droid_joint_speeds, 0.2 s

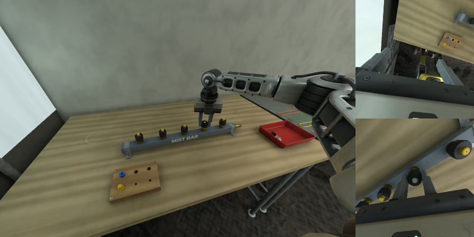R joints 97 52 -99 86 -85 87 -121, 499 -303 80, 0 0 -100, -43 -90 0, 31. L joints -17 137 43 86 135 -106 28, 380 299 373, 0 0 -100, 0 -100 0, 110. Torso joints 374. Base. Head -20 34. Camera 123 -31 416, 77 -28 -57, -34 -94 0

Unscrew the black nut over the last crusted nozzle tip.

[-0.04, 0.01, 0.06, 0.00, -0.03, 0.02, -2.08, 0.81, 0.00, 0.00, 0.00, 0.01, 0.00, 0.01, 0.00, 0.00, 0.002, 0.000, 0.000, 0.00, 0.00, 0.00]
